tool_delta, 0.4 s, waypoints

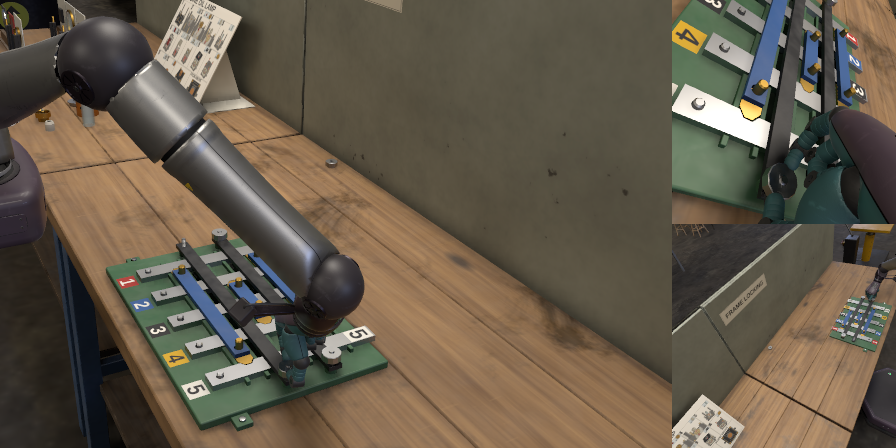R -30 668 854, 0 100 0, -30 0 95, 14, tips 21 26 107, 17 65 108, 7 45 63, -10 43 56, -22 41 51. Base. Camera 702, 2 45 89, 100 -5 0

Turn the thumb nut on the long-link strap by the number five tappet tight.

R500500500499501498486t498512495i502489494m500500500r500500500l501499501 B500500500
